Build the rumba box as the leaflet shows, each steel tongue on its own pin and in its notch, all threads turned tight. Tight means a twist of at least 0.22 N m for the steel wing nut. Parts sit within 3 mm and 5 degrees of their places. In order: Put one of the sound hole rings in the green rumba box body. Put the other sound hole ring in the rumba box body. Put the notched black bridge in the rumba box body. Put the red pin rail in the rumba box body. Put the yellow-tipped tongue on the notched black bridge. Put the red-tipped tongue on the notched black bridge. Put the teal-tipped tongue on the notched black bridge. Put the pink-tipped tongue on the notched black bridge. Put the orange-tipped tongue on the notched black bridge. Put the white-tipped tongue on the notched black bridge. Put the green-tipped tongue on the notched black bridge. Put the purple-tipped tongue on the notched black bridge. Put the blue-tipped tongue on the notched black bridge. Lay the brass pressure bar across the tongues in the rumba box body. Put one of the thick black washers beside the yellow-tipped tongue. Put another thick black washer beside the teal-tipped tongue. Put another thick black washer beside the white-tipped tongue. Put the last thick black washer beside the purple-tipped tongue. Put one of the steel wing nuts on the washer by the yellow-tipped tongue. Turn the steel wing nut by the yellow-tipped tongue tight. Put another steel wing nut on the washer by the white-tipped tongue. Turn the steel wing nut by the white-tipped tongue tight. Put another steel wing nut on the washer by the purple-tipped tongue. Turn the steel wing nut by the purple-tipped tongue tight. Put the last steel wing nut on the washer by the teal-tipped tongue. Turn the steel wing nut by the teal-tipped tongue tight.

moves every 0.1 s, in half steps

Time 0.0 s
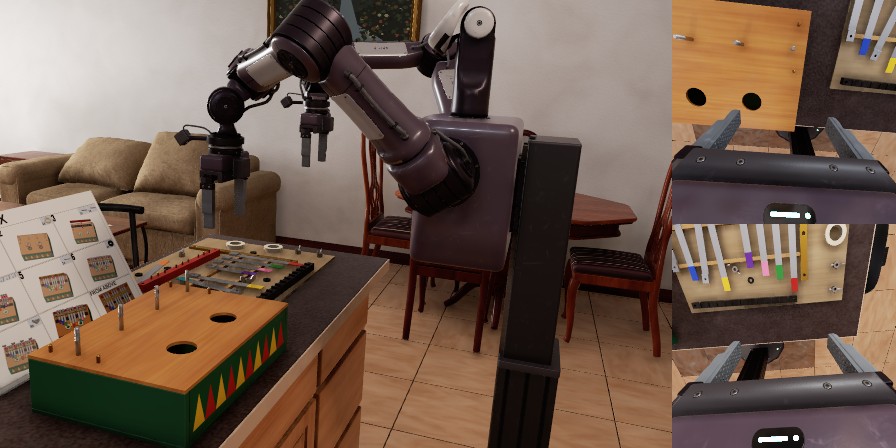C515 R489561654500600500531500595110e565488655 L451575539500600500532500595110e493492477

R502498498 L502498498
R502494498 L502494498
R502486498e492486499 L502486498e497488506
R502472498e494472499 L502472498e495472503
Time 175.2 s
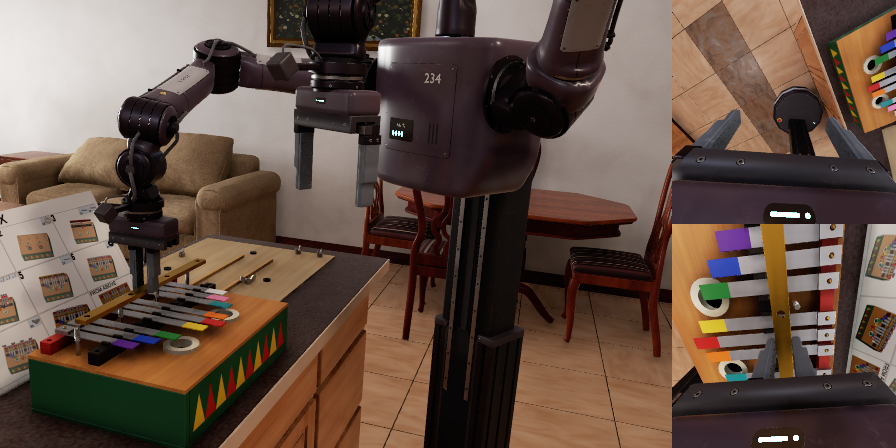C515 R422600506500600501405500532020e442502573 L501540440500600500437500578110e577456443

R499508496
hold
hold
R504496503
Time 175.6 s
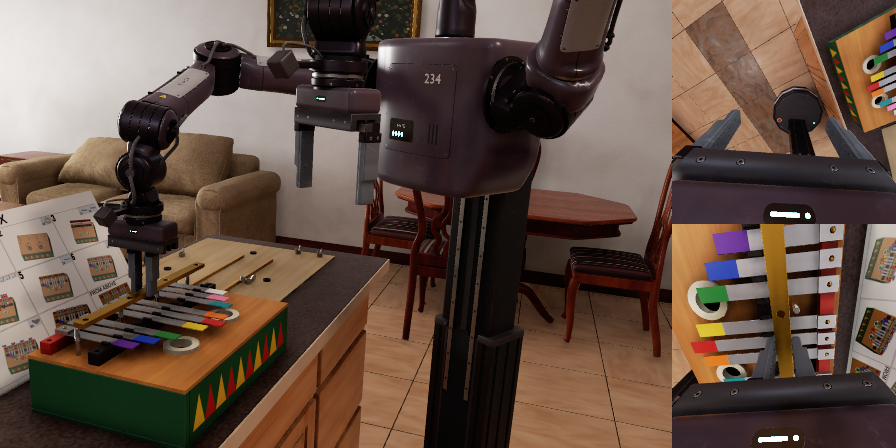C515 R421601506500600500405500532020e442503572 L501540441500600500437500578110e577456443

hold
hold
R502496502
R501496504
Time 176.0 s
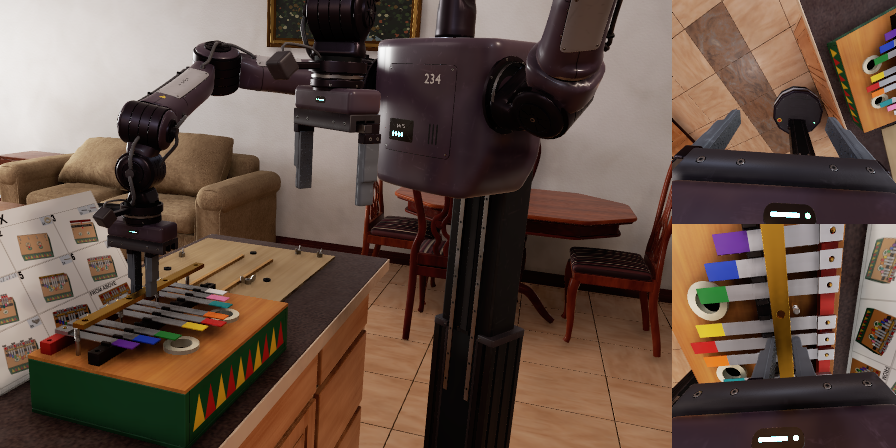C515 R421601506500600500405500532020e442503572 L501540440500600500437500578110e577456443

hold
hold
hold
R491498505
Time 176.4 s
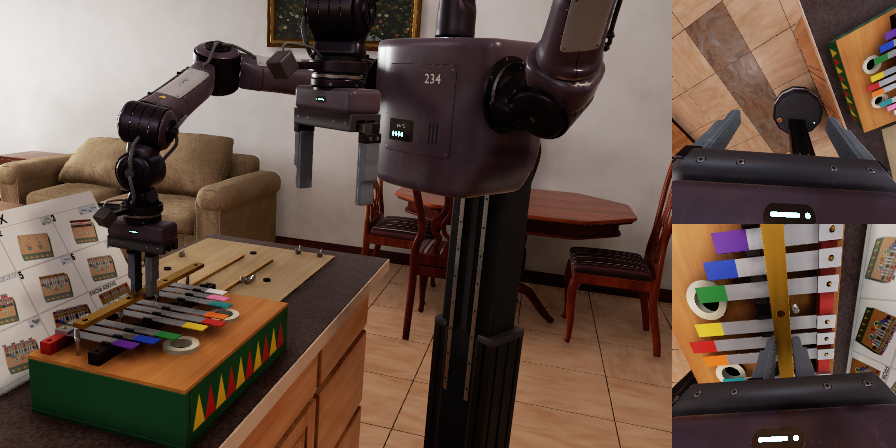C515 R421601506500600500405500532020e442503572 L501540440500600500437500578110e577456443

R482498509
R480500511
R487502508
R495506505
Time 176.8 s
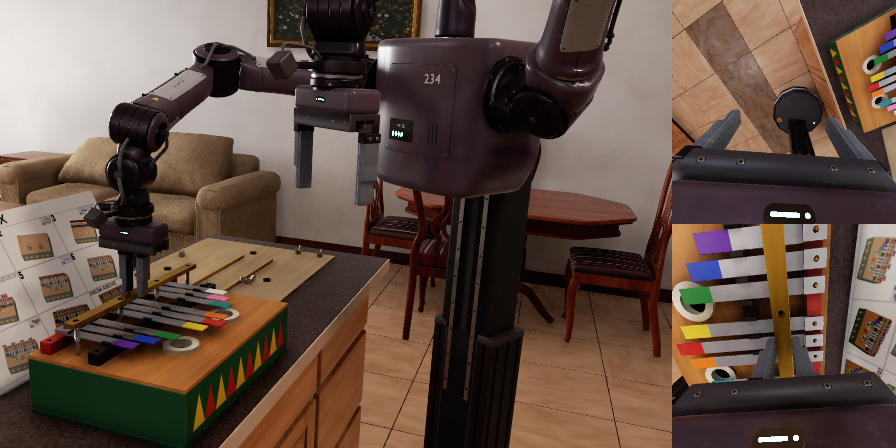C515 R417602508500600500405500532020e442504572 L501540440500600500437500578110e577456443

R502508502
R504512501
R502518500
R502520500
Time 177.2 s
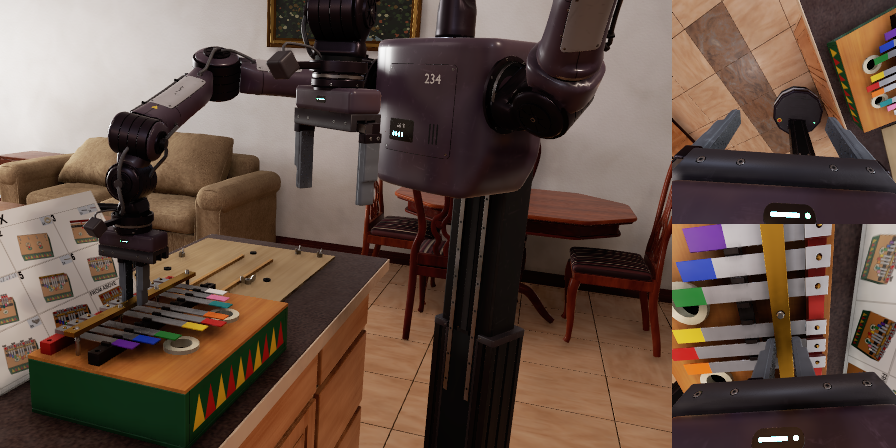C515 R417606508500600500405500532020e442506571 L501540440500600500437500578110e577456443

R504518501
R504510501
hold
hold
hold
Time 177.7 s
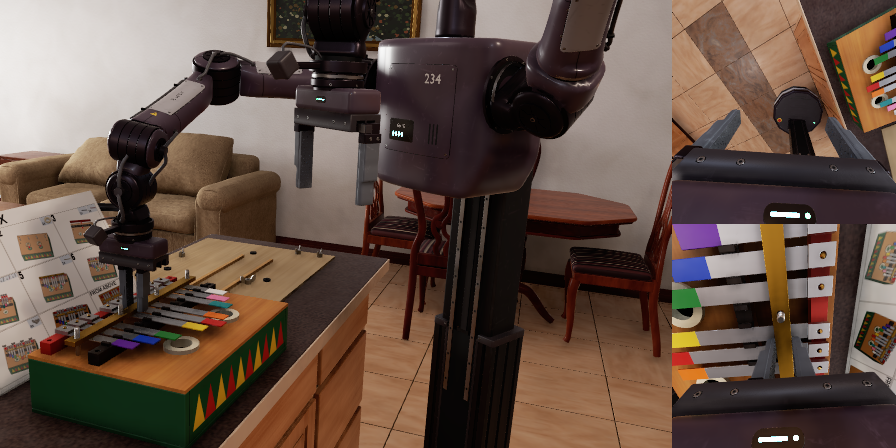C515 R417609508500600501405500532020e442507570 L501540440500600500437500578110e577456443

R502500502498500500510
R502500502498500500508
hold
hold
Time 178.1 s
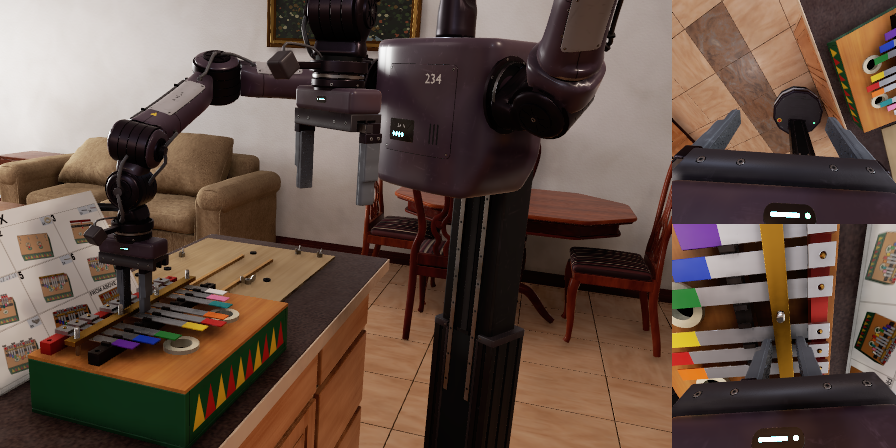C515 R417609508500600500405500532028e442507571 L501540440500600500437500578110e577456443

hold
hold
hold
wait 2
R503478505
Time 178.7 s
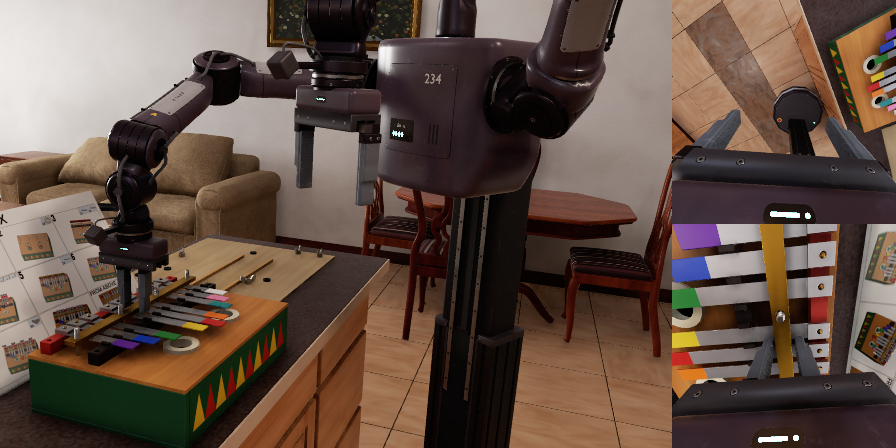C515 R417609508500600500405500532028e442508571 L501540440500600500437500578110e577456443

R504458511
R508456526
R512464542
R512472544e498478540
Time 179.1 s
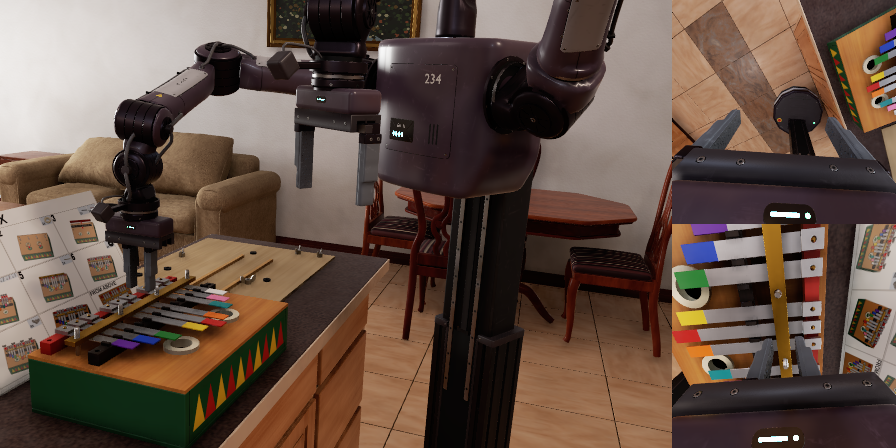C515 R418600514500600500405500532028e441503578 L501540440500600500437500578110e577456443

R513480546500500500506
R516482567
R519484590
R519488600
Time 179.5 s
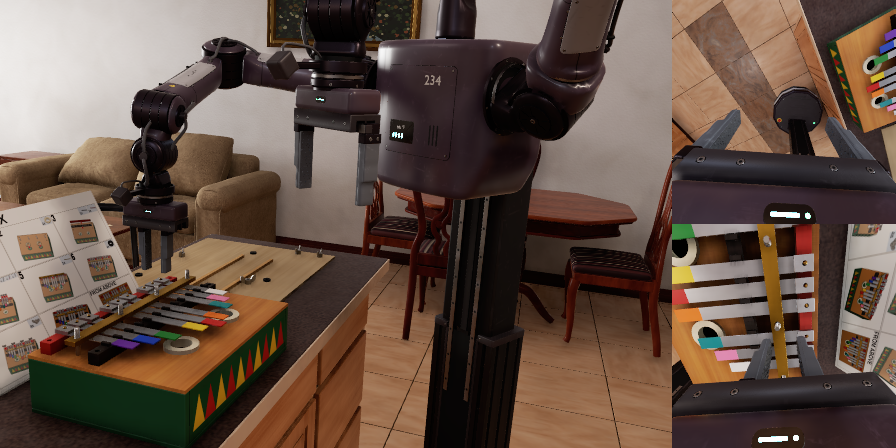C515 R421597530500600500405500532034e442500594 L501540440500600500437500578110e577457443

R519492604
R517494606
R513496605e531504588
R505500604
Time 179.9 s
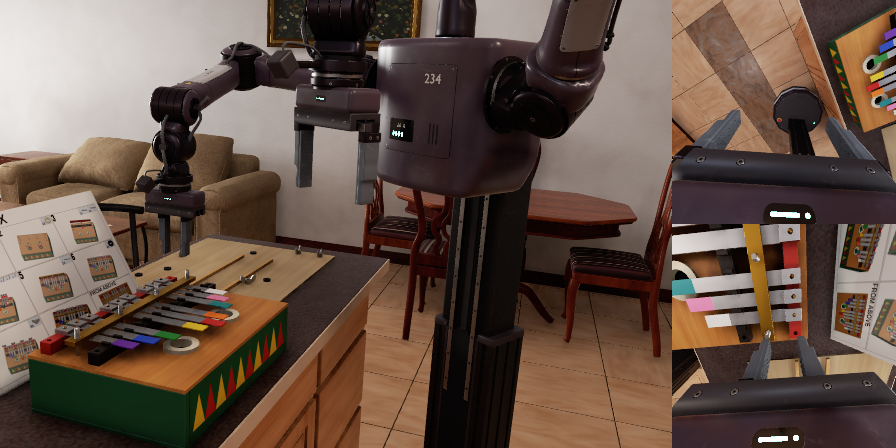C515 R424595553500600499405500532034e448501616 L501540441500600500437500578110e577456443

R499508603
R491512602
R483512601
R475514599
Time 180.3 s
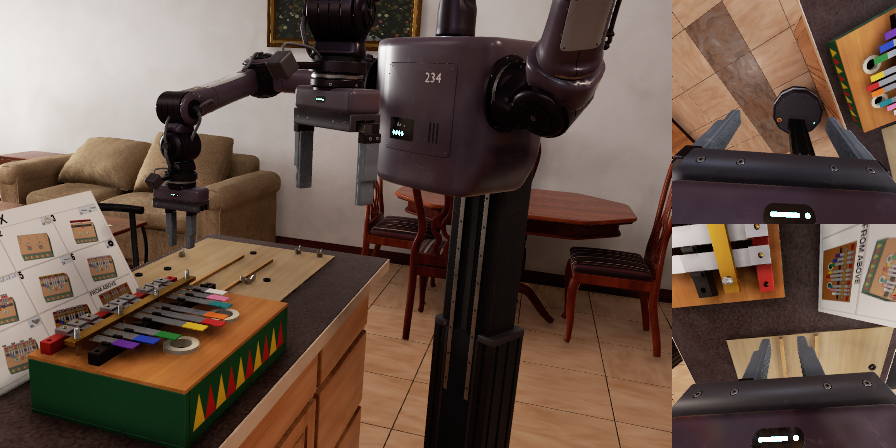C515 R421598573500600499405500532034e459506633 L501540441500600500437500578110e576456443

R470516595
R462516591
R456516590
R450518588
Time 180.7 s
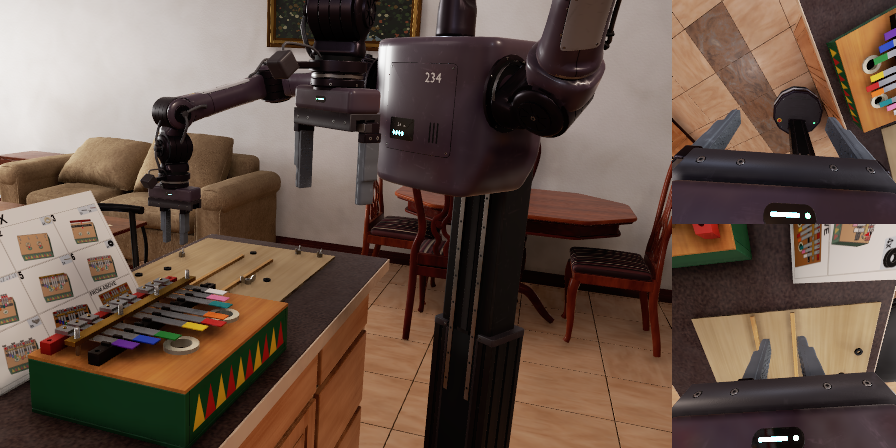C515 R411603596500600499405500532034e465509640 L501540441500600500437500578110e576456443

R447518585
R443516582
R439514580
R436514577
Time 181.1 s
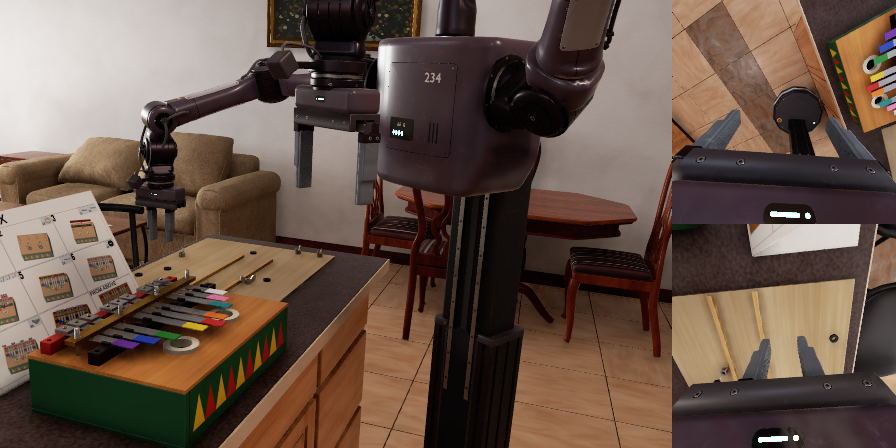C515 R400606613500600499405501532034e463509638 L501540441500600500437500578110e576456442

R434514575
R433514571
R435514569
R445512558
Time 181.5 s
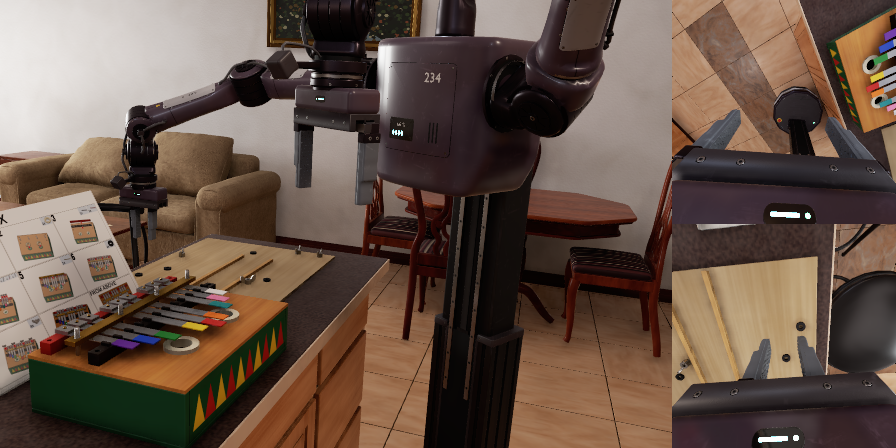C515 R385610629501600499405501532034e453510626 L501540441500600500437500578110e576456442

R457508546
R476502525
R495496507
hold
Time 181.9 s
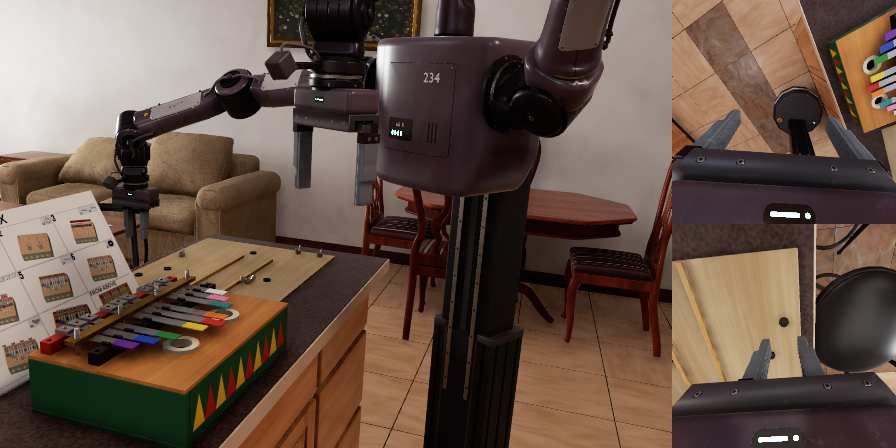C515 R378612635500600500405500532034e448516614 L501540440500600500437500578110e577456442

hold
hold
hold
R505498497
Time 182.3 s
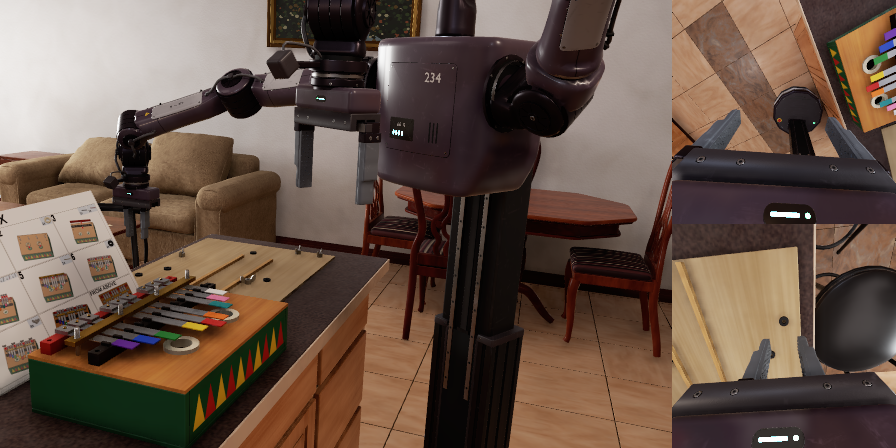C515 R378612635500600500405500532034e448516614 L501540441500600500437500578110e577456442

R507496495
hold
hold
hold
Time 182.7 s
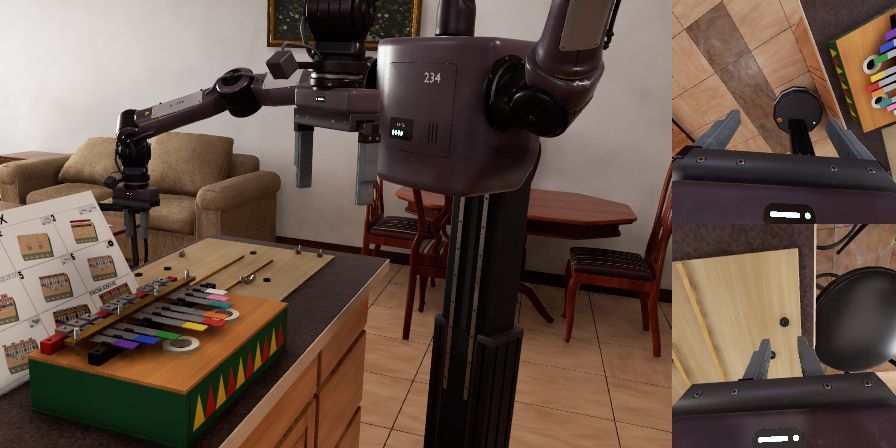C515 R378612635500600500405500532034e448516615 L501540441500600500437500578110e577456442

hold
R506502501 L504504499
R506514499e499518496 L504516499e492520499
R504528499e499534496 L504532501e492536501
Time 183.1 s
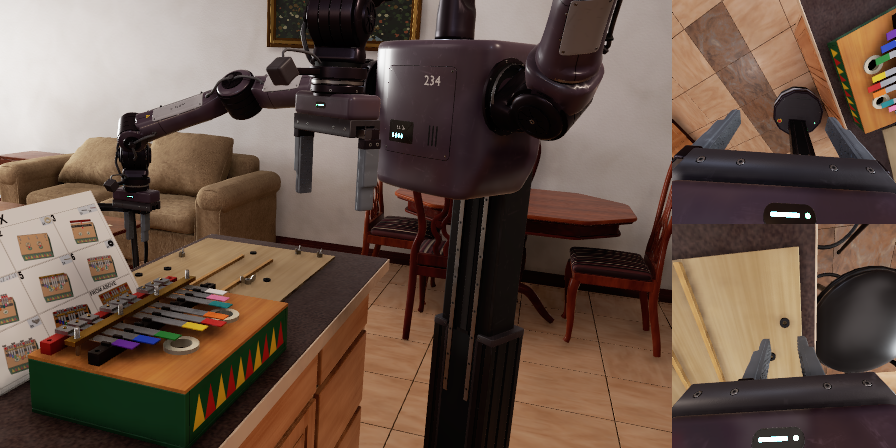C515 R378614635500600500405500532034e448517615 L501543440500600500437500578110e577458442

R504540499e497548493 L504544501e492544501
R504546499e498552490 L502548500e492546499
R506546499e497552491 L504546501e492546499
R506536499e499544496 L504536501e493542503
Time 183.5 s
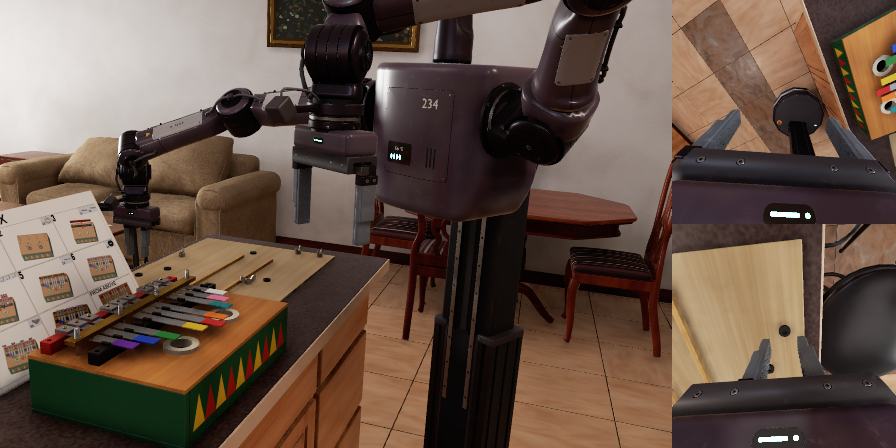C515 R378625635500600500405500532034e448527615 L501553441500600500437500578110e576468442

R506518499e498530498 L504522499e495528505
Le493512503
hold
hold
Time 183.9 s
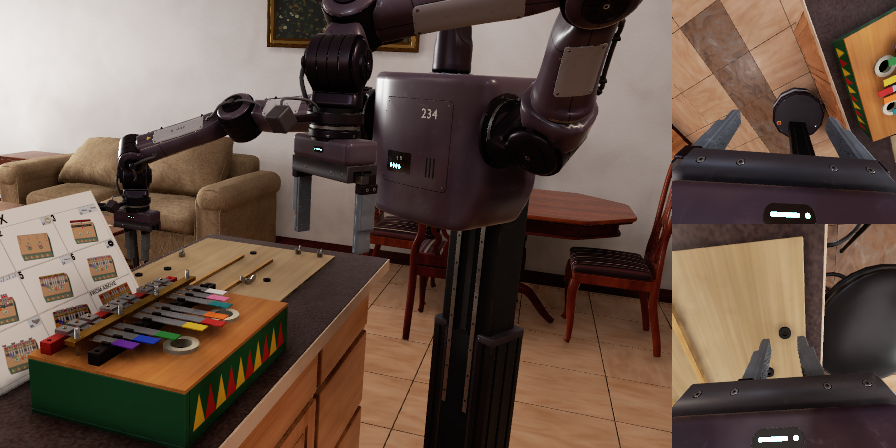C515 R378626635500600500405500532034e448530616 L501555441500600500437500578110e577472442

hold
hold
R504518503
R503536505
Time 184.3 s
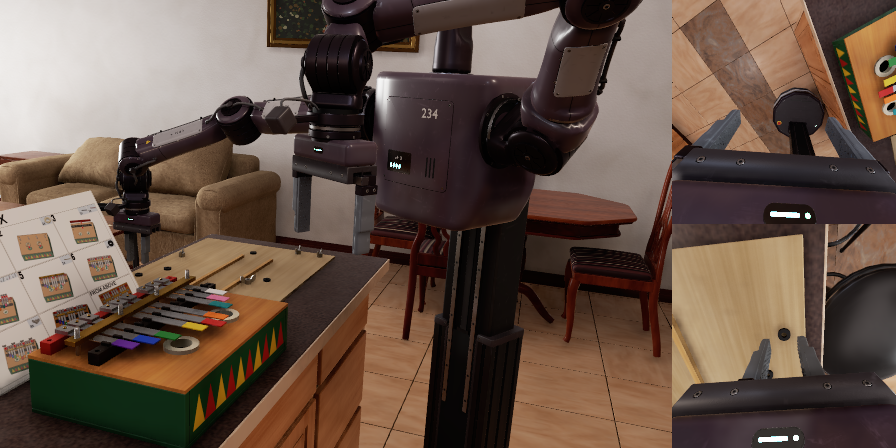C515 R378628635500600500405500532034e448532614 L501555440500600500437500578110e577472442

R506542503
R506538501
R504526499
R504510499
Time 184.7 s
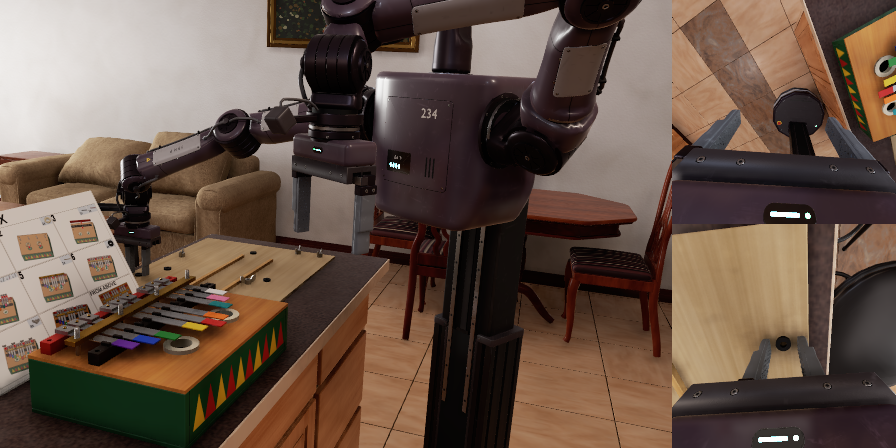C515 R378637636500600500405500532034e447539610 L501555440500600500437500578110e577472442

hold
hold
hold
R506496499500500500466
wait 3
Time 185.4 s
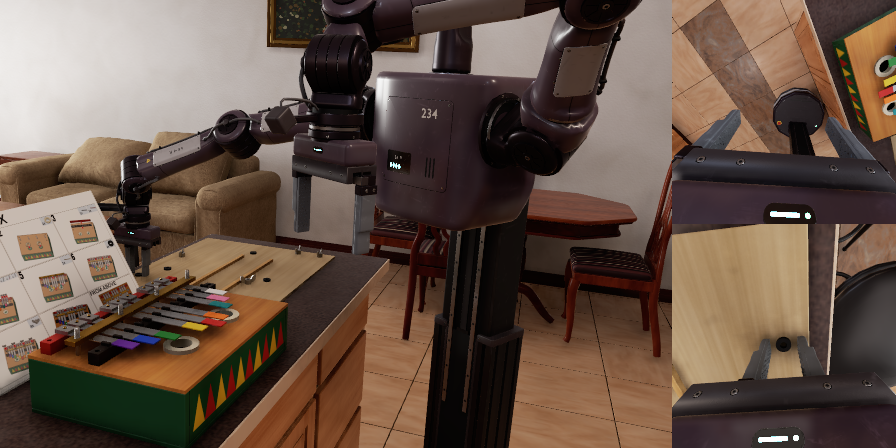C515 R378637635500600500405500532034e447539610 L501555440500600500437500578110e577472442

hold
hold
hold
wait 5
R506492501 L504494501
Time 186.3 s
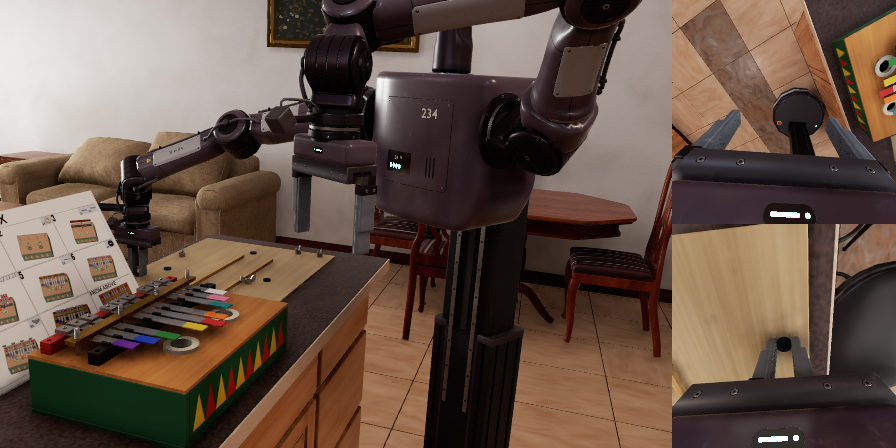C515 R378637635500600500405500532018e447539610 L501555440500600500437500578110e577472442

R506478501e500482500 L504482501e494482501
R506462499e500464500 L504464501e494466501
R507450497e500458498 L506452501e494458501
R509450497e498460498 L506452501e493458503
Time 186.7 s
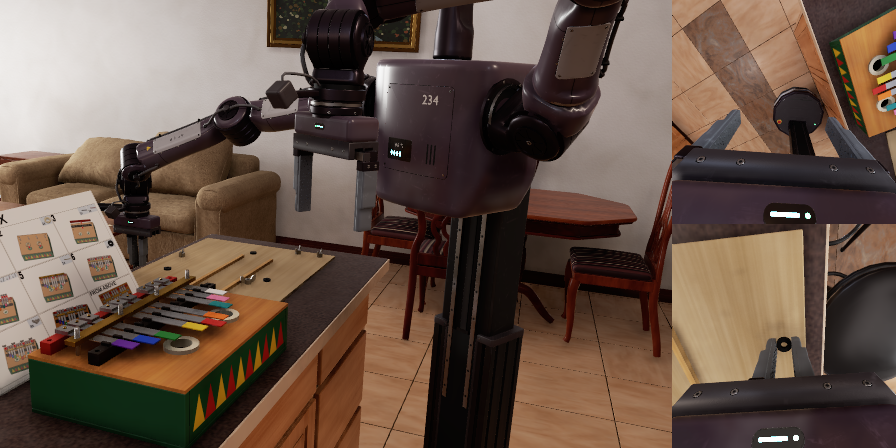C515 R378629636500600500405500532018e447532611 L501547441500600500437500578110e577466443

R506452499e499462496 L504456499e491460503
R506460499e499468492 L502464498e490462500
R506474499e500480488 L502476500e490466497
Re500496488
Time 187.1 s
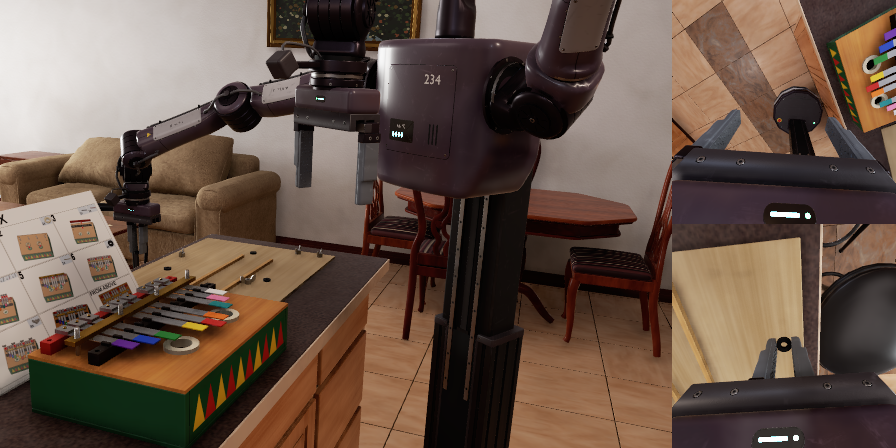C515 R378622636500600500405500532018e447524611 L501540441500600500437500578110e577457443

hold
R504496499
hold
hold
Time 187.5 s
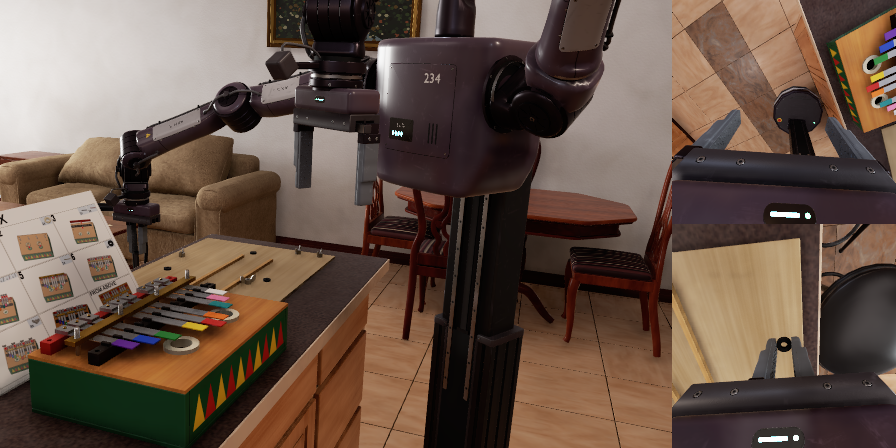C515 R378622636500600500405500532018e447524610 L501540441500600500437500578110e577457442

R529492480
R551484459
R561472444
R568472437
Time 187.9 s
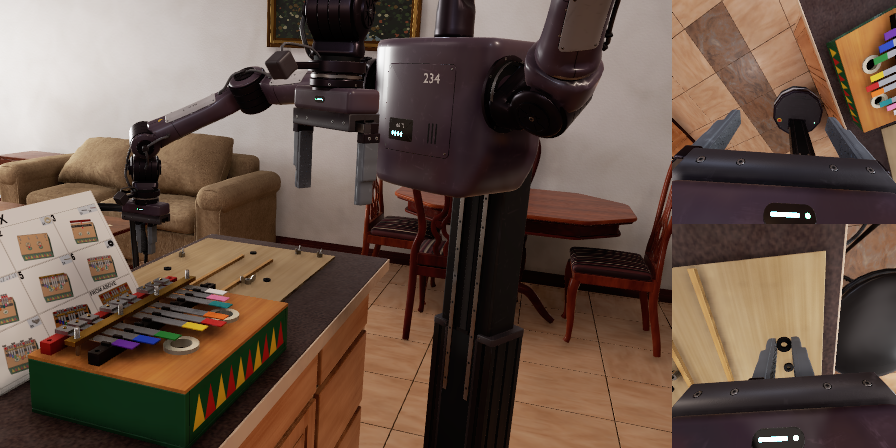C515 R388619627500600500405500532018e453514625 L501540441500600500437500578110e577457442

R573472430
R576472424
R575472420
R571472418
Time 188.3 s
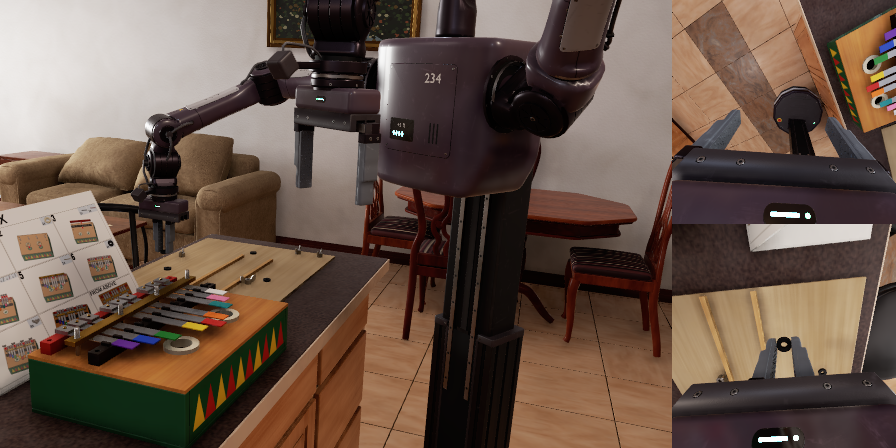C515 R403613610499600500405499532018e463510638 L501540441500600500437500578110e576457442

R567472415
R563470414
R559470414
R556470409
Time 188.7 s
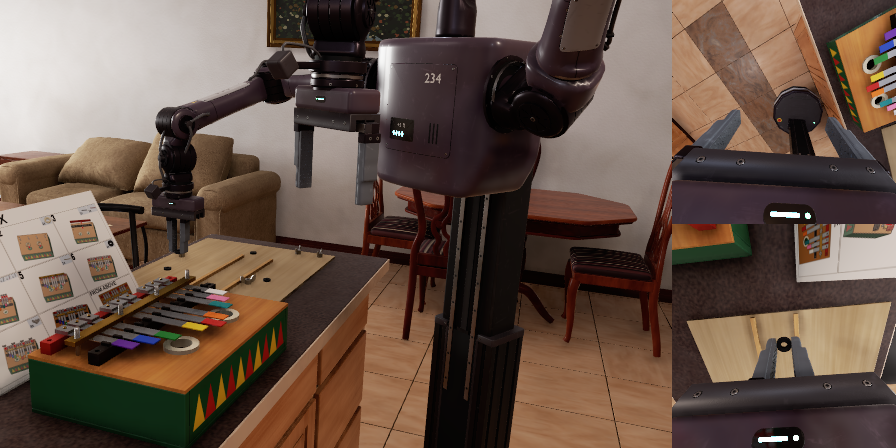C515 R416607591500600500405500532018e465509640 L501540441500600500437500578110e576457442

R552468407
R548468406
R541470405
R531470401e452498444
